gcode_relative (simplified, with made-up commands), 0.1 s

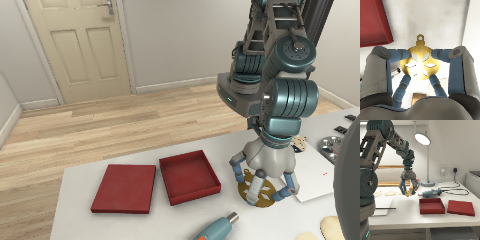R 324 529 836, 0 0 -100, -62 78 0, 74, tips 0 -46 157, 46 0 157, 0 47 157, -46 0 157. Camera 604 783 1287, -22 -77 -59, -96 28 -1

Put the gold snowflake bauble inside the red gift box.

G91 G1 X17.6 Y-14.6 Z0.0 A0.1 B-0.1 C0.8 S58.6
